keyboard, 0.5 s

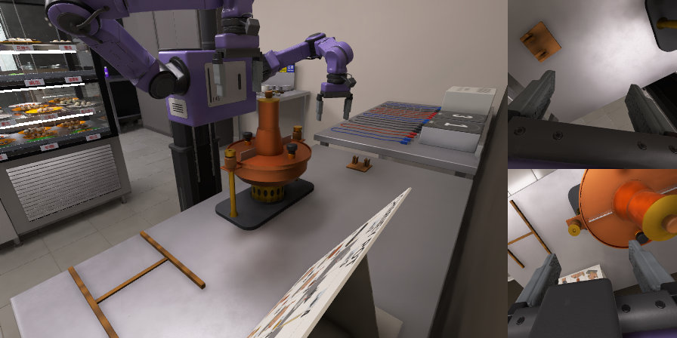R -37 88 678, 1 100 1, 82 -1 58, 94. L 293 233 979, 0 100 0, -100 0 -9, 94. Base. Camera 455, -1 41 91, 100 2 0

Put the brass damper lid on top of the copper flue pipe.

R> a73 f41 s73
